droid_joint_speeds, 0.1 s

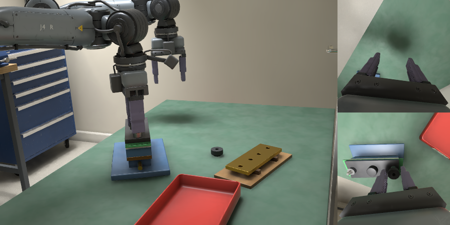R joints -12 10 -45 105 72 -89 145, 260 -117 976, 0 0 -100, 15 -99 0, 38. L joints -7 -4 8 102 -43 -95 -55, 374 220 1002, 0 0 -100, 100 0 0, 72. Torso joints 712. Base. Camera 258 -910 1237, 9 95 -29, 99 -11 -6

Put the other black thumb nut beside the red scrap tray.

[-0.02, -0.03, 0.03, 0.00, 0.01, 0.02, -0.01, 0.60, 0.00, 0.00, 0.00, 0.00, 0.00, 0.00, 0.00, 0.23, 0.000, 0.000, 0.000, 0.00]
